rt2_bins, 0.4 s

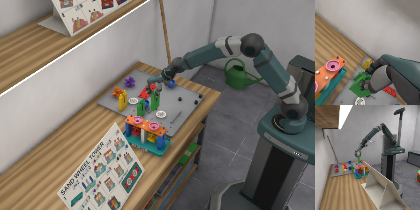R 306 -609 231, 11 3 -99, 20 -98 -1, 13, tips 15 32 124, 20 60 125, 4 60 125. Base. Camera 1292 290 1332, -56 -50 -66, -68 73 3

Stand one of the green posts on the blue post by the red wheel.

0 137 97 162 127 128 126 255 127 127 128 128 127 128 128 128 128 128 128 128
